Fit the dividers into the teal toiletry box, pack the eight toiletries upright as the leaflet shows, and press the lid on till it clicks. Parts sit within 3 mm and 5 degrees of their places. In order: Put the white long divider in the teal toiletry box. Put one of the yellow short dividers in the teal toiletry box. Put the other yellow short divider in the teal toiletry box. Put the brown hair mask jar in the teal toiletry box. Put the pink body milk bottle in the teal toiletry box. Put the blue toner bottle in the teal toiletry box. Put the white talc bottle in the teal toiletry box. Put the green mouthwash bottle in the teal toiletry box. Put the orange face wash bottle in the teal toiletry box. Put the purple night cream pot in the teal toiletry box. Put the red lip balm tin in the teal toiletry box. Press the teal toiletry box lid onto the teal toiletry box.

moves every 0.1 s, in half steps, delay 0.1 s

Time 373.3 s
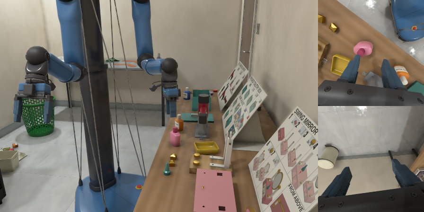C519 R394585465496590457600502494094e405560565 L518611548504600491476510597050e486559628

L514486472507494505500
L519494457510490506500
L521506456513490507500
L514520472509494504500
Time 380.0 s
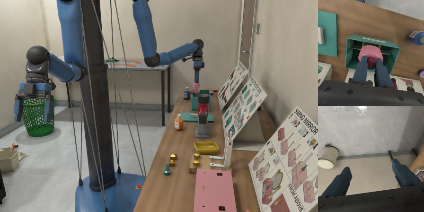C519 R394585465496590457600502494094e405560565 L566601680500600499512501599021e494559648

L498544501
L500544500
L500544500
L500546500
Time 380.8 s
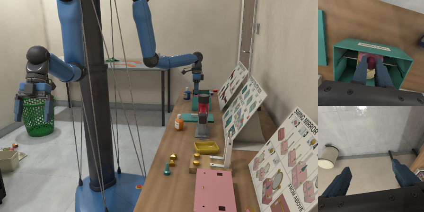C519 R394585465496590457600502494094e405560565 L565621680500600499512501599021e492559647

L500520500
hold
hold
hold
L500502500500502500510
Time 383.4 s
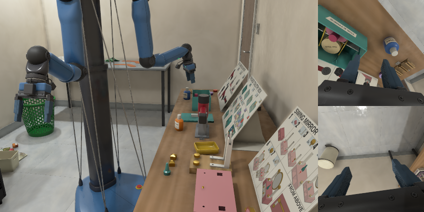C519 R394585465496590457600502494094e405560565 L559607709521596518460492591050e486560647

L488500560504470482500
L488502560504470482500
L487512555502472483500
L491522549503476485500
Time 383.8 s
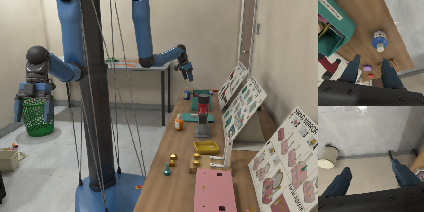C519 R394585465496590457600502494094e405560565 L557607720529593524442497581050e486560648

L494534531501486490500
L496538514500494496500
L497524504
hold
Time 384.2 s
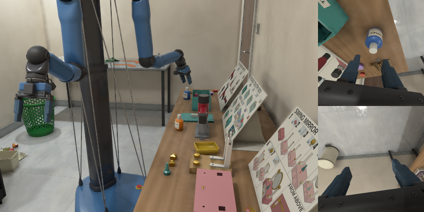C519 R394585465496590457600502494094e405560565 L555615726532591527434501575050e486559649

hold
hold
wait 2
L500518500
L498534501502498499500
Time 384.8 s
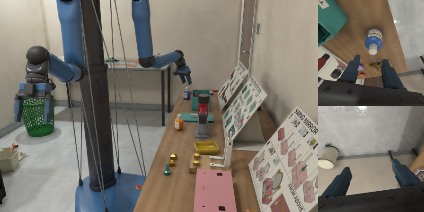C519 R394585465496590457600502494094e405560565 L555615726532591527434501575050e486559649

L498540501
L498540501
L498532501
L500520500
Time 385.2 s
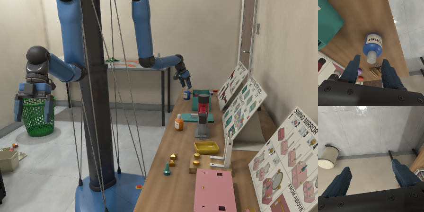C519 R394585465496590457600502494094e405560565 L555623726532590528433500575050e486559649

L500510500
hold
hold
L500500500501500502460
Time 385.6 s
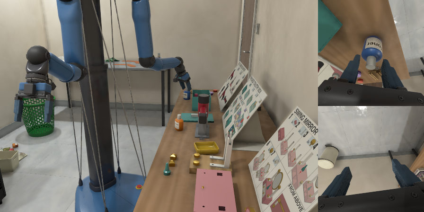C519 R394585465496590457600502494094e405560565 L555626726532590528433500575050e486559649

L500500500501500502460
L500498500500500500460
hold
L499500498500500500460
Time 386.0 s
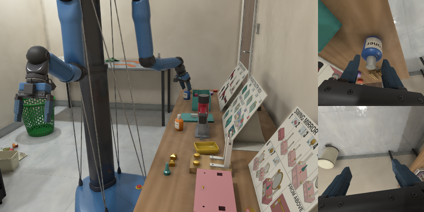C519 R394585465496590457600502494094e405560565 L555626726531591529433500575046e486559649

L500500500500500500469
L500500500
hold
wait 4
L500480500
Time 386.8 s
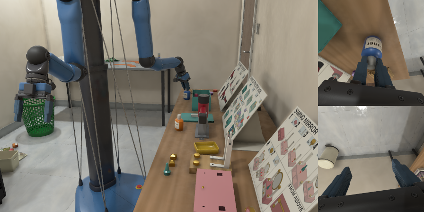C519 R394585465496590457600502494094e405560565 L555626726532591528433500575021e486559649

L502456499
L511434491500496500500
L522422483500490500500
L538418469500482500500
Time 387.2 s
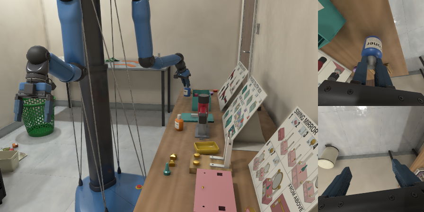C519 R394585465496590457600502494094e405560565 L556618725531591529433500574021e485560648

L550422458502476499500
L557430450502474499500
L558438440500474500500
L559452430500472500500
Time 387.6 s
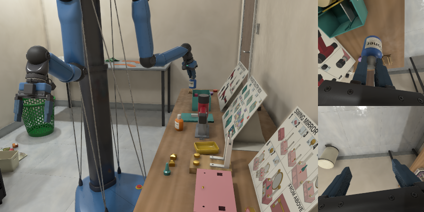C519 R394585465496590457600502494094e405560565 L566601717526590534421499561021e488559648

L558466424499472498500
L551484423499474498500
L543502430499478498500
L527522455498486501500
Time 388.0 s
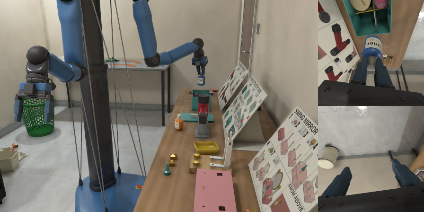C519 R394585465495590457600502494094e405560565 L578593701518590539410499544021e495558648

L513532481
L504524495
L499508498499500498500
hold
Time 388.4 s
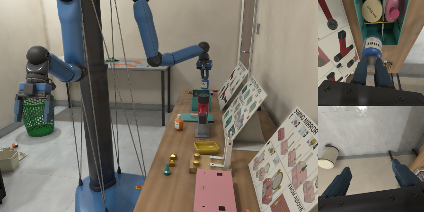C519 R394585465495590457600502494094e405560565 L582598694515591540407499538021e498558647

hold
hold
hold
L500516500498500501500
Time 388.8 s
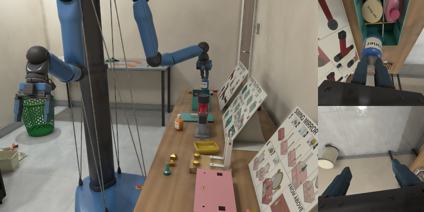C519 R394585465496590457600502494094e405560565 L582599694516591539407500538021e497558647

L500534500
L500542500
L500544500
L500546500
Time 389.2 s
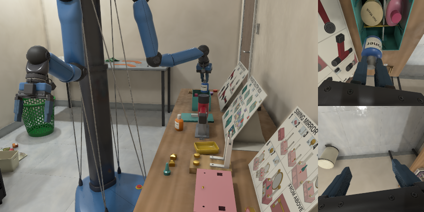C519 R394585465496590457600502494094e405560565 L582605694515591539407500537021e497558647

L499546498
L499544498
L500544500
L500542500
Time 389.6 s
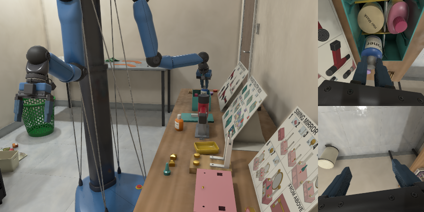C519 R394585465496590457600502494094e405560565 L582615694515591539407499537021e497558647

L500538500
L500530500
L500520500
L499508498
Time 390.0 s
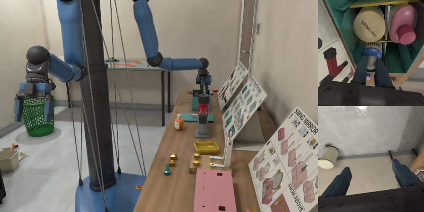C519 R394585465496590457600502494094e405560565 L582624694515591539407500538021e498558648

L499502498498500501500
hold
hold
L498504501498500501510
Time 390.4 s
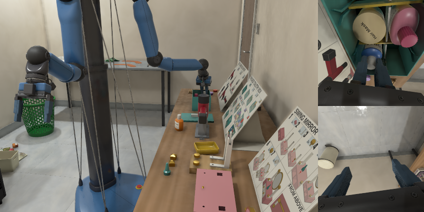C519 R394585465496590457600502494094e405560565 L582625694515591539407500538021e498558648

L498504501498500501507
hold
hold
L500502500
hold
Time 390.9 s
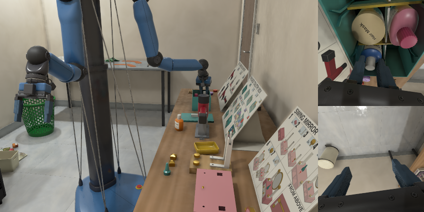C519 R394585465496590457600502494094e405560565 L582626694515591538407500538028e498558648

hold
hold
hold
L500480500
L500458500500500500522
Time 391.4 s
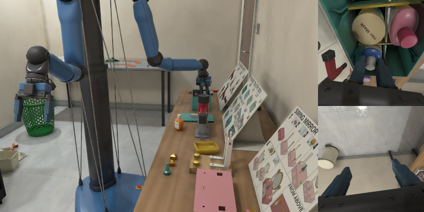C519 R394585465496590457600502494094e405560565 L582625694515591538407500538028e498558648

L500444500
L496440505
L476448527493494499500
L457462550487488498500
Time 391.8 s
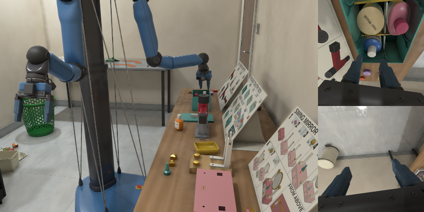C519 R394585465496590457600502494094e405560565 L582614694515591538407500538048e497558647

L443482566483484498500
L436498575481482499500
L435506576479482500500
L436506575479482500500
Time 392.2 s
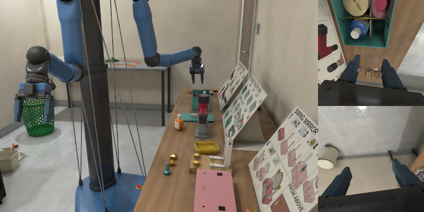C519 R394585465496590457600502494094e405560565 L570610708513595528404505527050e494558650

L441508570482482501500
L445508561485484502500
L457504550488488502500
L468504537490490503500
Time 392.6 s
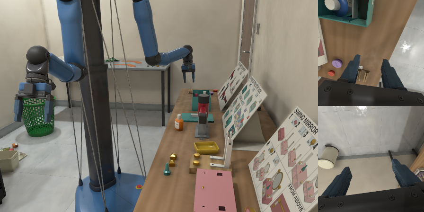C519 R394585465496590457600502494094e405560565 L557611723510598515401508513050e495557657

L483502519
L494500506
hold
hold
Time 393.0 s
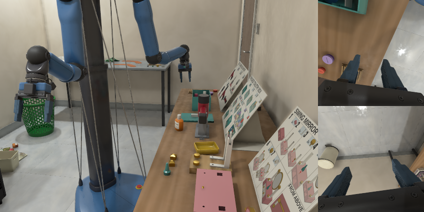C519 R394585465496590457600502494094e405560565 L552612728508599511401507508050e496557660

hold
hold
B499502499
B498506497
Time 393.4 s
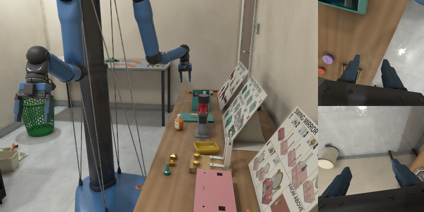C519 R394585465496590457600502494094e405560565 L553612728508599511401507508050e496557660

B496511495
B494515493
B492519491
B491523489
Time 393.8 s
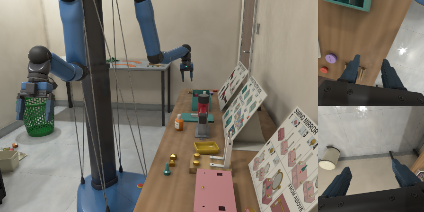C519 R394585470495590457600502492094e406560569 L557612731508599512401507510050e498557664

B489527487
B488531485
B487534484
B486536482
